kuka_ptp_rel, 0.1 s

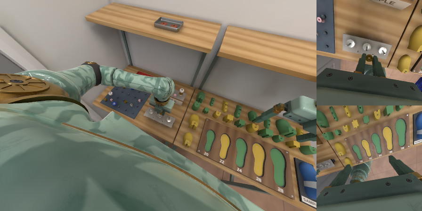R joints 98 55 -93 117 127 -108 96, 405 -242 292, 0 0 -100, 0 -100 0, 110. L joints 51 44 -77 122 92 -111 117, 327 166 110, 0 0 -100, 11 -99 0, 20. Torso joints 434. Base. Head 32 59. Camera 94 36 631, 43 27 -86, 54 -84 0

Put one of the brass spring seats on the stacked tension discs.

R: PTP_REL {A1 0.03, A2 -0.04, A3 -0.01, A4 0.02, A5 0.02, A6 -0.01, A7 0.07}
L: PTP_REL {A1 0.32, A2 -2.62, A3 -0.49, A4 -2.18, A5 -0.28, A6 -0.20, A7 0.54}
L: GRIP(10.1)
